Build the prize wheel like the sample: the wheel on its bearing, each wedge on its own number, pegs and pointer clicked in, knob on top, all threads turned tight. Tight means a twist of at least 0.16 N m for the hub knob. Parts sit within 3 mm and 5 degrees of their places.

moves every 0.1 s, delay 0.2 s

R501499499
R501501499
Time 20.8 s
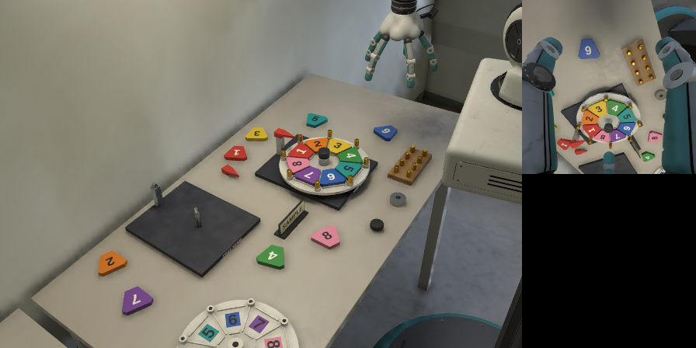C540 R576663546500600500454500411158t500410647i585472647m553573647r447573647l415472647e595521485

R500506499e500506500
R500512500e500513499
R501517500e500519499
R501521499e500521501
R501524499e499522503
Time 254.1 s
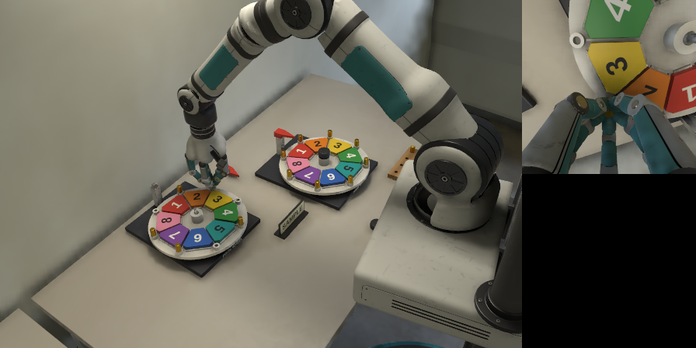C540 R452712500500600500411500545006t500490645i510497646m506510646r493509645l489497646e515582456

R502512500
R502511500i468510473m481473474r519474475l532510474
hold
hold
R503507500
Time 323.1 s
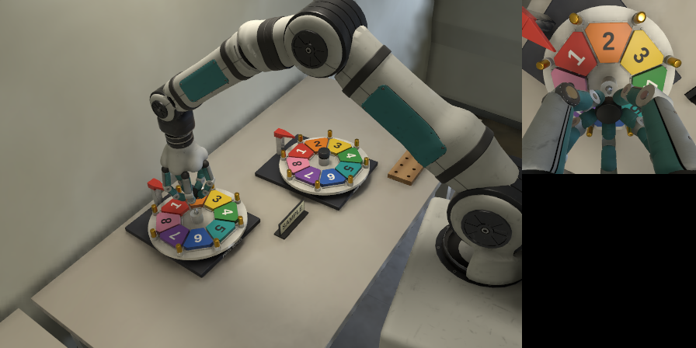C540 R444699473500600500567500426026t500478646i521493646m512517646r487517646l479493647e517584425

R502515501
R502511500
R501508499
R501505500
R501503500
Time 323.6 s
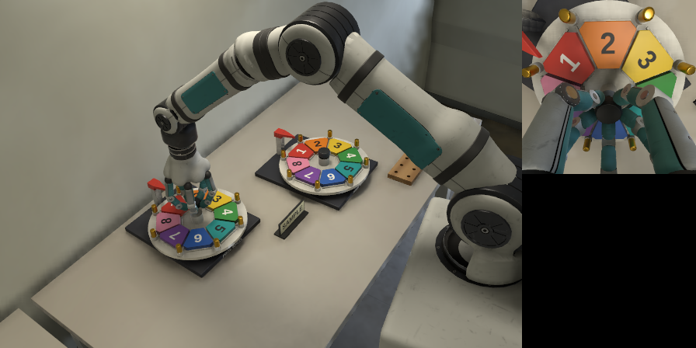C540 R444706473500600500567500426026t500478646i521493646m512517646r487517646l479493646e515587427

R501503500
R501505501i483502492m491489493r509490494
hold
hold
hold
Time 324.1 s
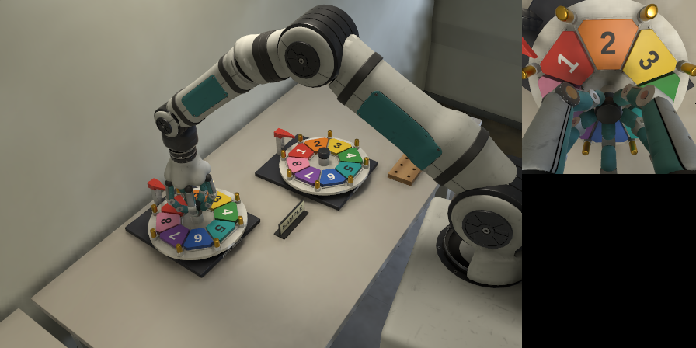C540 R444708473500600500567500426027t500478646i521493646m512517646r487517646l479493646e515589427

R500499501501521501500
R500499501500543500500
R500499502500550500500
R500499502500551500500
R501499502501551501500
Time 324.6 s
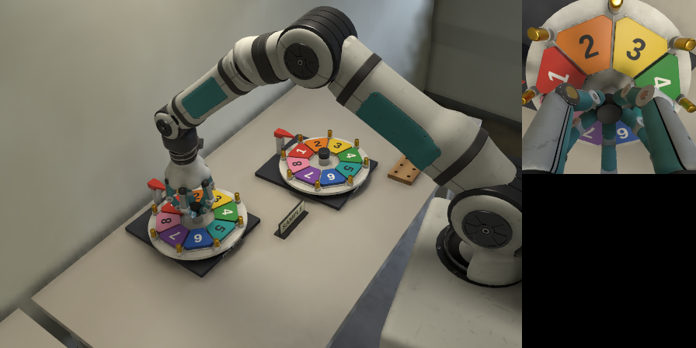C540 R444708473500600500523500403027t500478646i521493646m513517646r488517646l479494646e515589427

R501499502501551501500
R501499502500552500500
R501499502500552500500
R501499502500551500500
R501499501500551500500
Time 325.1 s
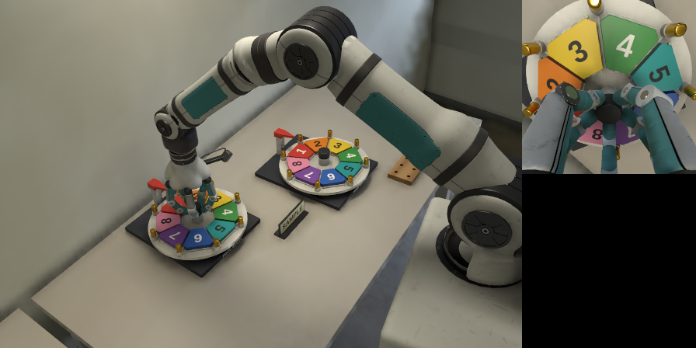C540 R444708473500600500433500426027t500478646i521493647m513517646r488517646l479494646e515589427

R501499501500551500500
R501499501500551500500
R501499502501552500500i483503492m489489493r507489493l517501492
R501499501501552500500
R502499501500551501500
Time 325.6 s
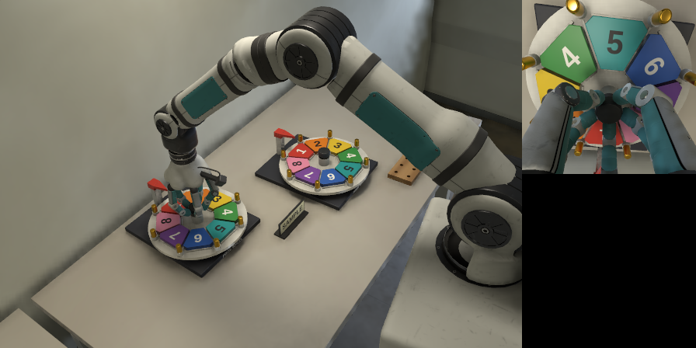C540 R443709473500600500401500513026t500478646i521493647m513516646r488517646l479493646e515589427

R502499501500551501500
R502499501500551500500
R501499501500551500500
R501499501500550500500
R501499500500550500500
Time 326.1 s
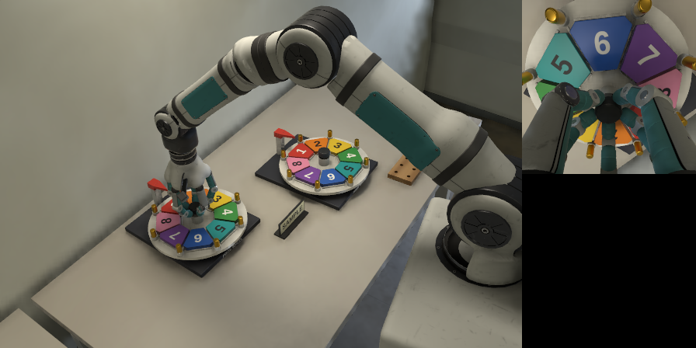C540 R444709473500600500455500589026t500477646i521492647m512516646r487516646l479493646e515589427

R501499500500551500500
R501499500500551500500
R501499500500550501500
R501499500500550501500
R501499500500551500500
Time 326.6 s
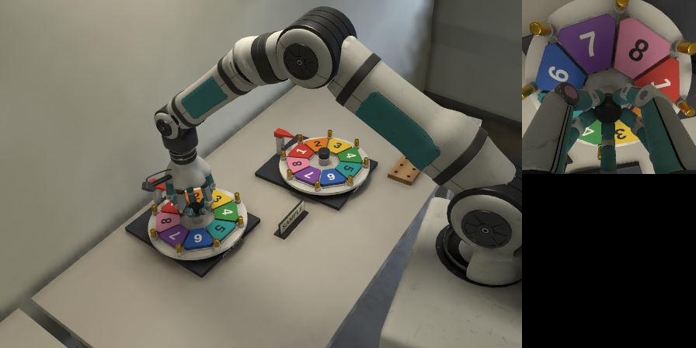C540 R444709473500600500548500588026t500478646i520493647m512516646r487516646l479492647e515589427

R500499500500551500500
R500499500500551500500
R500499501500551500500
R500499501500550500500
R500499501501545500500
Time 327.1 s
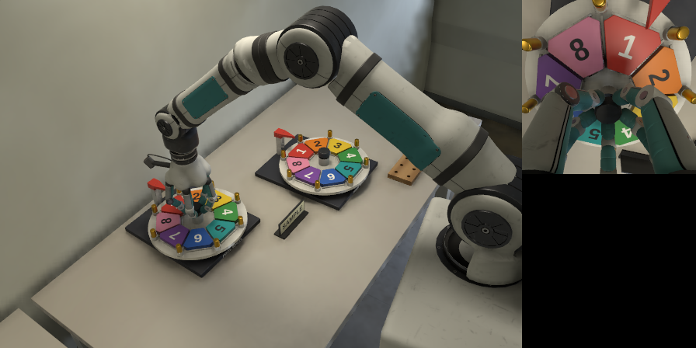C540 R444709473500600500599500510026t500478646i520493647m512517646r487516646l478493647e515589427

R500499501501527500500
R500499501500509501500
hold
hold
R501499500500500500500t500511495m492489493r510490494
